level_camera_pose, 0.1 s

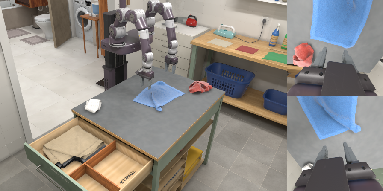R 55 906 1604, -1 100 1, 81 1 -58, 53. L 251 905 1861, 1 100 0, -77 0 63, 53. Base. Camera 1911, 2 52 85, 100 -4 0
R514726651499600501581501442053 L563726715501600500423500563053 B500500500

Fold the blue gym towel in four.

R518735651500600500584500446050 L564735716500600500424500565053
